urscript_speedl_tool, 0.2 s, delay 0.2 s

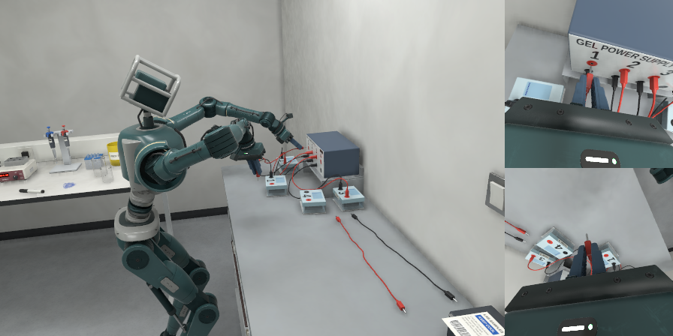R -18 572 1527, 25 94 23, -90 14 41, 11. L 189 602 1917, 71 70 8, 13 -1 -99, 11. Base. Camera 765, -2 34 94, 100 6 0

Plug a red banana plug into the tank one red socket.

speedl(in_tool([0.000, 0.000, 0.000, 0.00, 0.00, 0.00]), a=5) # right
rq_move(255) # right
speedl(in_tool([0.005, -0.001, 0.016, 0.00, 0.00, 0.00]), a=5) # left
rq_move(255) # left
set_base([0.000, 0.000, 0.00])
